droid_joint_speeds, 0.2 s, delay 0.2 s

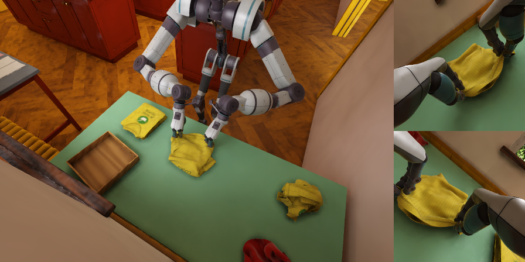R joints 71 21 -66 105 21 -82 56, 698 98 52, 4 1 -100, 97 23 4, 0, tips 21 43 154, 29 62 154, 6 61 154. L joints 43 52 -31 120 30 -73 43, 656 278 52, 5 0 -100, -100 2 -5, 0, tips 22 -43 154, 31 -64 155, 6 -63 154. Torso joints 485. Base. Camera 1206 466 974, -51 -26 -82, -48 88 2

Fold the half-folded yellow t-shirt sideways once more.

[0.09, -0.03, 0.09, 0.06, 0.03, -0.12, -0.02, 1.00, 0.000, 0.000, 0.000, 0.000, 0.000, 0.000, 0.003, -0.006, -0.002, 0.13, 0.03, 0.06, 0.01, 0.15, 0.00, -0.13, 1.00, 0.000, 0.000, 0.000, 0.000, 0.000, 0.000, 0.000, 0.000, 0.000, 0.000, 0.000, 0.000, 0.00]
